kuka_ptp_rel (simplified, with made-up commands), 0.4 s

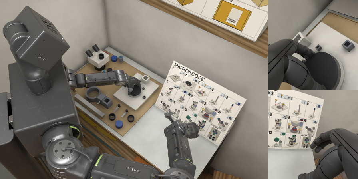R joints 84 39 -115 102 34 -41 102, 550 -92 270, 0 31 -95, 100 -1 0, 55, tips 13 6 104, 20 73 105, 5 73 106, -8 34 55, -18 32 50. L joints 3 23 -7 72 4 -41 36, 481 373 43, 1 -2 -100, -91 -42 0, 74, tips 12 4 105, 20 -83 106, 5 -82 106, -9 -35 47, -18 -36 43. Torso joints 928. Base. Camera 149 -554 1278, 21 59 -78, 94 -34 0

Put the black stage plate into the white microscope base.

R: PTP_REL {A1 0.00, A2 -0.06, A3 -0.01, A4 -0.10, A5 0.06, A6 0.04, A7 -0.04}
R: GRIP(54.6)
L: PTP_REL {A1 0.40, A2 -0.35, A3 -0.07, A4 -1.38, A5 -0.23, A6 1.23, A7 0.03}
L: GRIP(59.0)
